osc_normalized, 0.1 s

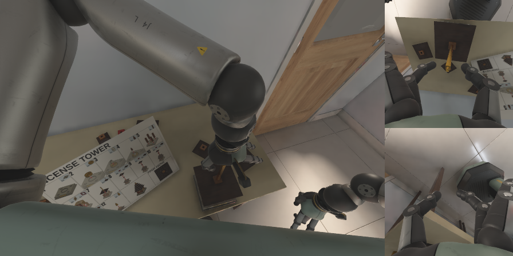R 262 -421 4, 0 1 -100, -96 28 0, 30, tips 0 -25 145, 23 101 131, 0 23 146, -23 100 131. L 315 -72 287, 5 -9 -99, -34 93 -10, 50, tips 0 35 145, 23 -103 129, 0 -34 146, -23 -103 129. Base. Camera 125 4 741, 57 5 -82, 9 -100 0

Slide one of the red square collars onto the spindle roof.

[0.000, 0.000, 0.000, 0.000, 0.000, 0.000, 0.54, 0.000, 0.000, 0.000, 0.000, 0.000, 0.000, 0.000, 0.000, 0.000, 0.000, 0.000, 0.000, 0.009, 0.007, 0.079, 0.000, -0.001, -0.007, 0.20, 0.000, 0.000, 0.000, 0.000, 0.000, 0.000, 0.000, 0.000, 0.000, 0.000, 0.000, 0.000, 0.000, 0.000, 0.000]
